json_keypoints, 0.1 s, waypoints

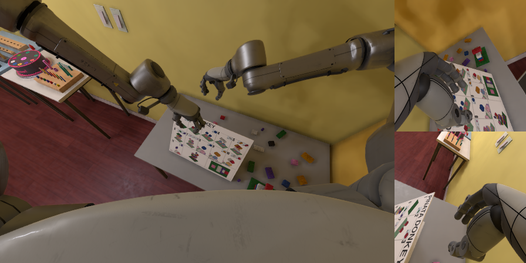R 566 -100 393, 0 0 -100, 68 74 0, 42, tips 14 22 134, 25 79 135, 6 80 135, -11 44 71. L 416 9 375, 0 0 -100, 31 95 0, 42, tips 14 -22 134, 26 -80 135, 7 -80 135, -11 -43 71. Base. Camera 124 -5 853, 49 -3 -87, -7 -100 0
{"right": {"points": [566.4, -99.6, 513.0, 545.3, -122.5, 393.0, 587.0, -76.9, 392.9], "thumb": [13.9, 21.8, 133.6], "index": [25.5, 79.5, 135.3], "middle": [6.4, 80.2, 135.3], "ring": [-10.9, 43.6, 71.0]}, "left": {"points": [415.6, 8.9, 494.9, 425.5, 38.5, 375.0, 406.3, -20.4, 374.9], "thumb": [13.8, -21.7, 134.0], "index": [25.8, -79.6, 135.1], "middle": [6.8, -80.2, 134.9], "ring": [-10.6, -43.2, 71.3]}, "base": [0.0, 0.0, 0.000]}

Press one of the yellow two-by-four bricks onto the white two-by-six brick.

{"right": {"points": [565.1, -99.9, 513.5, 544.2, -122.8, 393.5, 586.2, -77.2, 393.5], "thumb": [13.9, 20.9, 133.6], "index": [25.5, 80.0, 135.3], "middle": [6.4, 80.1, 135.3], "ring": [-10.9, 43.6, 70.1]}, "left": {"points": [414.4, 9.5, 495.4, 424.3, 39.7, 375.5, 405.2, -20.3, 375.3], "thumb": [13.5, -21.3, 134.2], "index": [25.7, -80.0, 135.1], "middle": [6.8, -80.5, 134.8], "ring": [-10.6, -43.4, 70.4]}, "base": [14.7, 29.7, -0.231]}
